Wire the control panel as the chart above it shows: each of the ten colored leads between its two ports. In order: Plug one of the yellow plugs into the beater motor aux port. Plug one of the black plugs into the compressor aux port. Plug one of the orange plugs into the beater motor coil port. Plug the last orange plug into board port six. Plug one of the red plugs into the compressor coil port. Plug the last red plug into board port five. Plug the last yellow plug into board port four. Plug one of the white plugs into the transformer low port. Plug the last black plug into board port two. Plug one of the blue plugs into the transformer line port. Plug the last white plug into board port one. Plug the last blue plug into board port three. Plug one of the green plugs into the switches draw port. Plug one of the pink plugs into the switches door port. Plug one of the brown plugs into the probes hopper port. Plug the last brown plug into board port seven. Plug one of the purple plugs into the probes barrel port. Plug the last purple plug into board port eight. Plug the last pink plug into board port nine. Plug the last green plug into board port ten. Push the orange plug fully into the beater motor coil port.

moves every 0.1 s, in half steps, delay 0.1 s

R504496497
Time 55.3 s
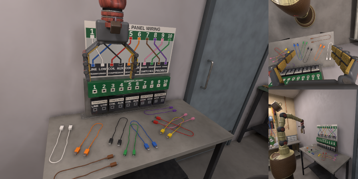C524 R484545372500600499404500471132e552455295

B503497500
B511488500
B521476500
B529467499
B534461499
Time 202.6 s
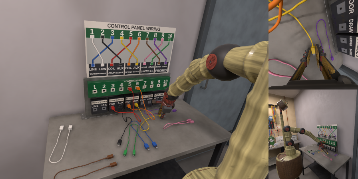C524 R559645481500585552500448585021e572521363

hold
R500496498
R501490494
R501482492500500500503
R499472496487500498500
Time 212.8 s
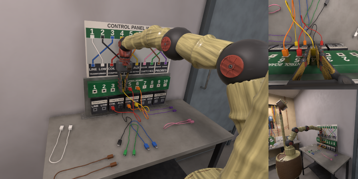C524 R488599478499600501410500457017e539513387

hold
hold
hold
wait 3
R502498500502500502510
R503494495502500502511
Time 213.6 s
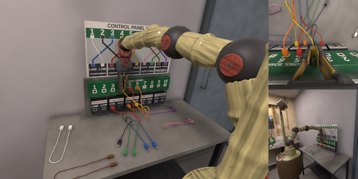C524 R488599478499600501410500457017e539512386

R506486491
R507474480
R496458458502504502500
R476454437504506501500
R442482427506508501500
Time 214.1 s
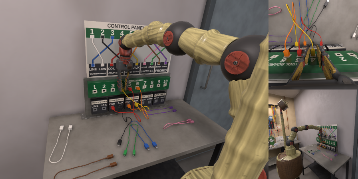C524 R487594473498600503409499459029e541504379

R414518430507508503500
R399548439505510503500
R399554445507510503500
R399556447507510503500
R401554447507510505500
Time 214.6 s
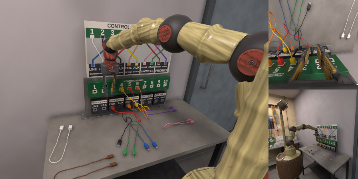C524 R464602457497600509406501466029e530507371

R401554447509510504500
R401558447509510504500
R399558449509510504500
R400558451507510505500
R402562451507508505500
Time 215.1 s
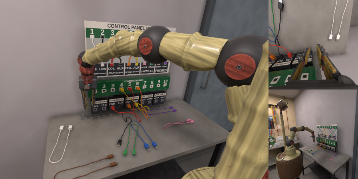C524 R440616445497599516403501475029e518515367

R406564452509508504500
R426556461507508505500
R448546473505506503500
R473534487
R488526492
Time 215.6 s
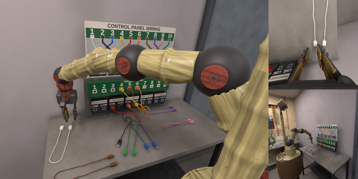C524 R418633434497598522402501482029e503530364

R497512496
R502502498
hold
hold
R502496500
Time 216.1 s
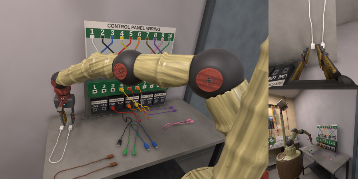C524 R416636433496598522402500482029e502531363

Re498532500
Re498530500
hold
hold
hold
hold
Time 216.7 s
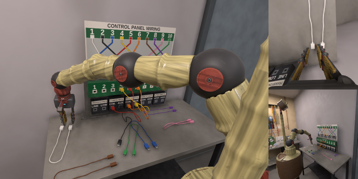C524 R416636433496598522402500482029e503533363

R504500497
R504504497
R506510497500498500500
R506516497498498500500
R508524497
R506528499498498500500
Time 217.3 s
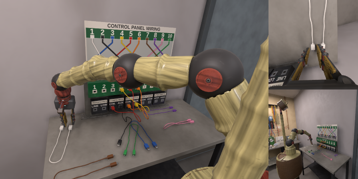C524 R417639433496598521402500481029e502534364

R504526497
R502518498
R504510497
R504504497500500500471
hold
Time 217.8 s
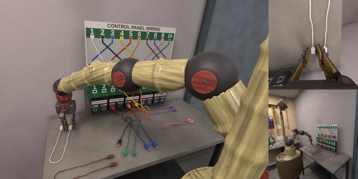C524 R417646433496598520402500480029e502537365

hold
hold
hold
hold
R504496499
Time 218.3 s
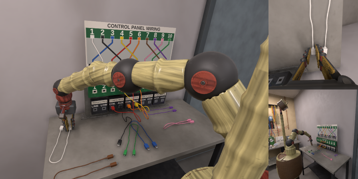C524 R417646433496598520402500480018e502538365

hold
R504494499
R508484501
R515468503
R529440505e514476499
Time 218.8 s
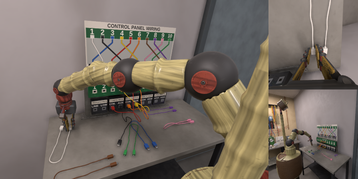C524 R418645433496598520402500480017e503536365

R549422501e530454495
R575418490
R598428480
R616452469500496498500
R625468471500488498500
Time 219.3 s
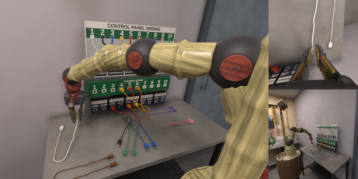C524 R435628431494598521402499480017e519515358

R621488506499484496500
R607502552499482496500
R580516593500480498500
R555522614502480498500
R537518601502486500500
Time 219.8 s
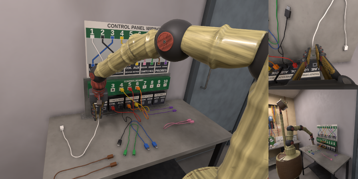C524 R460628442492598520406499465017e531511364

R524510575502492500500
R515500548
R510498533
R506498519
R504500511
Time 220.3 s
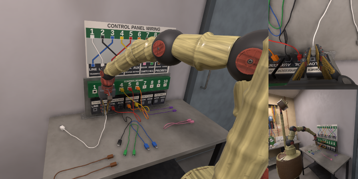C524 R464631458492598519408500460017e531516372

R503498508
Re487482519
hold
Re490486512
hold
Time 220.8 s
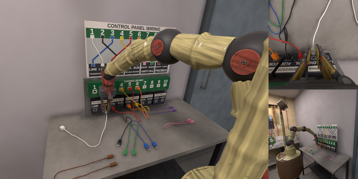C524 R464631460491598520408500460017e530514374

hold
hold
R502496500500498500500
R502496502
R501496504
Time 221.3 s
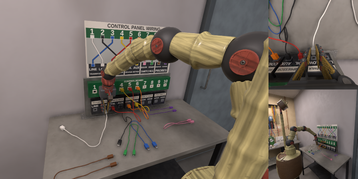C524 R464631460491598520409500459017e530514374

R501496504500500502500
R501494504
R500494502
hold
hold
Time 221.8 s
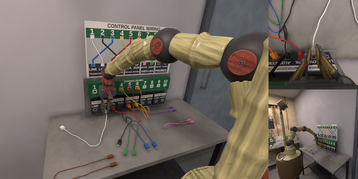C524 R464631461491598520409500459017e530514375

hold
R502494500
R502494502
R501494504498500500500
R501496504
R501496504
